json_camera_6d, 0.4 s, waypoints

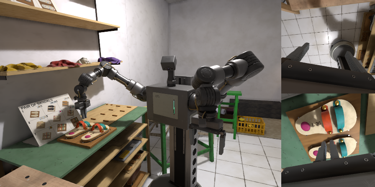R -413 172 1280, 5 98 22, 43 -22 88, 12. L 265 214 711, 5 97 22, -72 -12 68, 110. Base. Camera 568, -5 -97 -22
{"right": {"position": [-0.413, 0.172, 1.280], "rotation": [-0.903, -0.049, 0.426, 0.426, -0.216, 0.878], "gripper": 0.012}, "left": {"position": [0.265, 0.214, 0.711], "rotation": [-0.691, 0.191, -0.697, -0.721, -0.116, 0.683], "gripper": 0.110}, "base": [0.000, 0.000, 0.000]}

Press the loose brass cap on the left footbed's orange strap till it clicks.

{"right": {"position": [-0.414, 0.162, 1.274], "rotation": [-0.903, -0.049, 0.427, 0.427, -0.215, 0.878], "gripper": 0.060}, "left": {"position": [0.265, 0.215, 0.711], "rotation": [-0.691, 0.191, -0.697, -0.721, -0.116, 0.683], "gripper": 0.110}, "base": [0.000, 0.000, 0.000]}
